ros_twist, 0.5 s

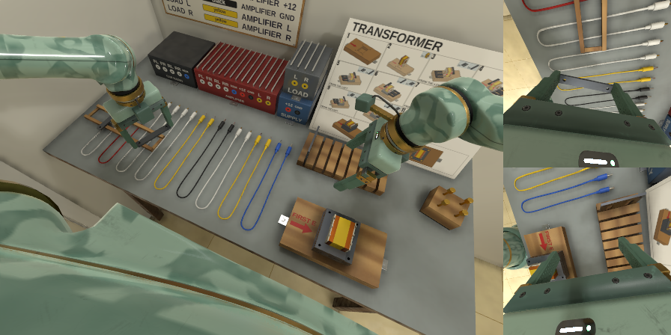R 461 -48 135, -1 36 -93, 100 1 -1, 110. L 364 427 103, 0 0 -100, 93 -37 0, 95. Base. Head 25 60. Camera 127 29 576, 46 22 -86, 43 -90 0

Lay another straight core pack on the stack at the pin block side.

right_twist: {linear: {x: 0.147, y: 0.001, z: -0.038}, angular: {x: 0.73, y: 0.01, z: -0.01}}
right_gripper: {position: 0.110}
left_twist: {linear: {x: -0.019, y: -0.234, z: 0.040}, angular: {x: 0.00, y: 0.00, z: -1.28}}
left_gripper: {position: 0.085}
cmd_vel: {linear: {x: 0.000, y: 0.000}, angular: {z: 0.000}}
head: {pan: 0.00, tilt: 0.00}
